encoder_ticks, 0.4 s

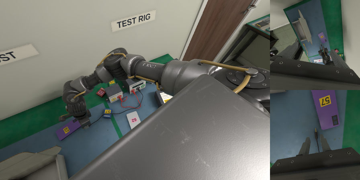R joints 68 -3 -105 71 -59 -13 72, 465 52 58, 0 18 -98, 100 -2 0, 34. L joints 137 35 -124 112 -72 33 -150, 480 281 481, 0 0 -100, 76 -65 0, 110. Torso joints 888. Base. Camera 106 -42 771, 43 -34 -84, -62 -79 0
2820,2017,849,2857,1374,1898,2870,34,3604,2442,637,3319,1230,2420,346,110,888,0,0,2048

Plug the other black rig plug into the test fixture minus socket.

2820,2018,848,2858,1375,1897,2869,34,3604,2442,637,3319,1230,2420,346,110,888,0,0,2048
